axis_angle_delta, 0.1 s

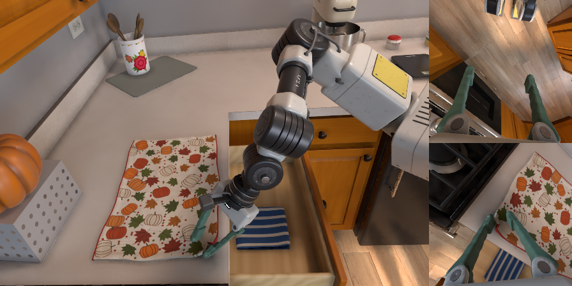R 660 -541 944, 47 -30 -83, -5 -95 31, 30. L 434 -19 903, 0 0 -100, 0 100 0, 124. Camera 895 -177 1561, -50 -61 -61, -73 68 -8

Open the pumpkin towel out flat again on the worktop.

right position: 0.1 -0.1 1.8; rotation: -0.96 -0.11 0.26 0.1; gripper: 3.0
left position: 0.0 0.0 0.0
